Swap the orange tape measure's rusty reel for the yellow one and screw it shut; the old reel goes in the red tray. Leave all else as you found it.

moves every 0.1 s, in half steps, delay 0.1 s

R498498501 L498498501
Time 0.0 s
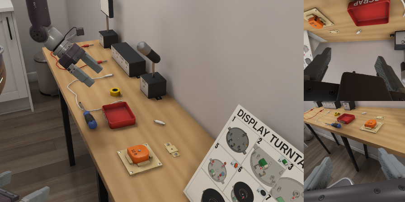C532 R436640384533542585592504461094e420548328 L456636508574567491512500599094e404530507

B502498504
B507493514
L500500500 B513485528
B520478541
B527472553
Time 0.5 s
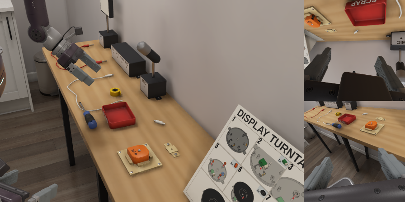C532 R441639385529542586594504467094e427548328 L455636511574567495506500600094e404529506

B532468563
B536464570
B538463574
B539462576
B539462576
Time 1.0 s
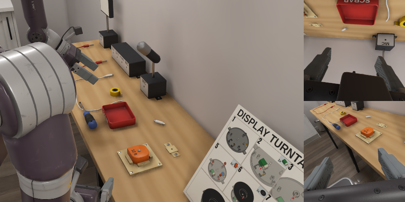C532 R472640389507542591599504491094e468548331 L454636514573567513482500598094e405530499

B536464571
B532468564
B528472555
B522477544
B515484531
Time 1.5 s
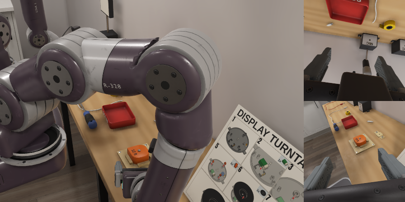C532 R499640402485542590599505514094e511548345 L453636519568567530459500591094e408530492

B508491517
hold
hold
hold
hold
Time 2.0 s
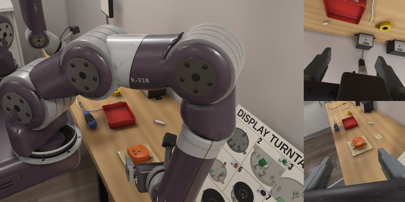C532 R503639405481542589598504519094e521548349 L451636520566567533455500589094e408530491

hold
hold
hold
hold
R502492513501494490468 L498498497503510505468
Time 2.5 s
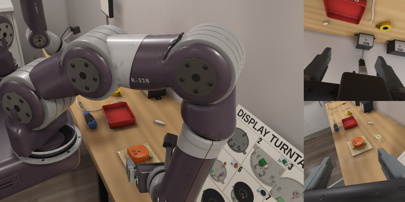C532 R504640405481542589598504519094e521548350 L452636520566567533455500590094e409530491

R506486527499486481500 L500498493508522509500
R511478545499476469500 L504500488513538515500
R517472558499470460500 L504500485517548518500
R520468566501466451500 L503498483519556521500
R519468564503462447500 L502500482520558523500
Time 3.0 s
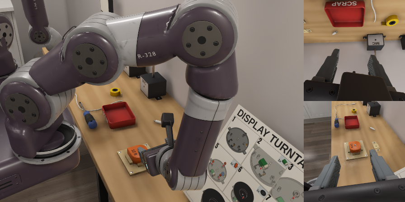C532 R507635415476547585591480537062e521541363 L453636517566572521485486598062e409528490

R516472559506462448500 L502500482522560522500
R515476550507462449500 L503502483522560519500
R514478546509462448500 L503502483524560518500
R514478546509460448500 L504504485524560515500
R512478543510460447500 L503506486523562513500
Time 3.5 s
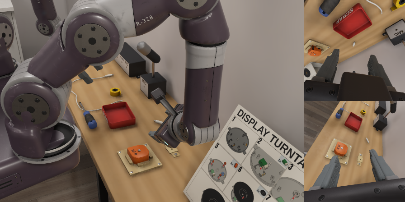C532 R511628431471555578554442561062e516530382 L454637513557582503541468585062e411524490

R511480541511460449500 L501506487523562513500
R511482538513462451500 L499506488525562512500
R510482537513462451500 L501506490526562509500
R509482535513462451500 L502508492526560509500
R509484535513460451500 L502510492526560509500
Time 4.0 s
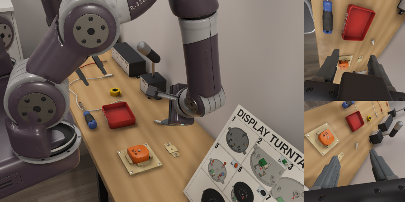C532 R514624442471561574497423563062e510524391 L455639510546589493583461540062e415524490

R510486532513460451500 L500510493526560509500
R510486532513460451500 L498510494526562509500
R507484532514460452500 L499510496526560509500
R508484530514460452500 L499512496526560509500
R508486530514460452500 L498512497527560511500
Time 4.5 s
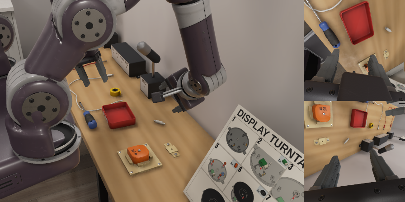C532 R516620451472565571443430542062e505521397 L456642509533594493592466480062e419525489

R508486530514460452500 L497512499527562511500
R507486529515460451500 L497512499527562511500
R507486529515460451500 L497514499527560511500
R507486529515460451500 L496514498525560512500
R507486529514462452500 L494514499524560515500
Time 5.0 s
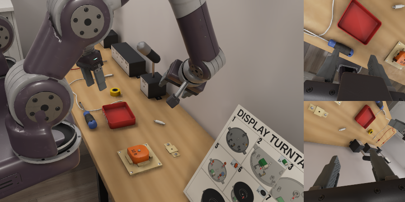C532 R518617459475567570408461506062e502519401 L456646509521598502567487427062e424526487

R507486529515462451500 L493514500524560518500
R506488527515460451500 L494514502524560518500
R506488527514460449500 L494516502522560519500
R506488527513460451500 L491516501522560519500
R507486529514460452500 L488518501520560523500
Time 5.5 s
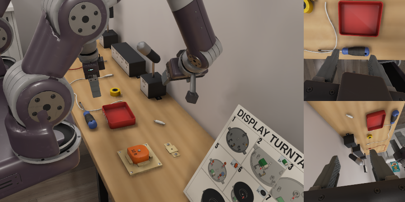C532 R520614467481568571405506468062e499519404 L455650510509599515518513402062e437525491

R506484527515460451500 L486516500520558525500
R505486525515460451500 L484516498516558528500
R505486525515460451500 L484516498516560530500
R505488525513464455500 L483516500514558532500
R506490523512468461500 L482518498511558531500
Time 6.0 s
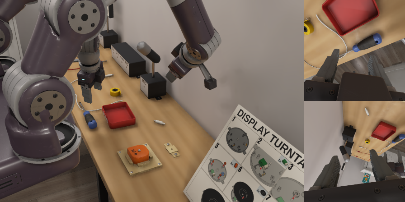C532 R522610475484566574435549442062e497519407 L451655510496596529460525412062e449530491

R502492518510476469500 L481518496508558533500
R499492510507484478500 L479518495505556535500
L479518495503554537500
R500496500501498497500 L481518496502548532500
L486514497501536523500
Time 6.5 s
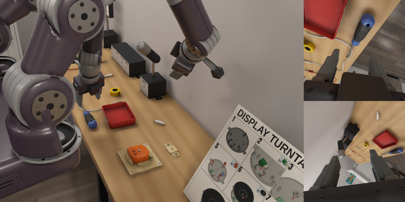C532 R523609478485564575457564437062e496519408 L446661509483590539417508445062e458538488

L492508498501524516500
L494502499501512509500
L497500499501504502500
hold
hold
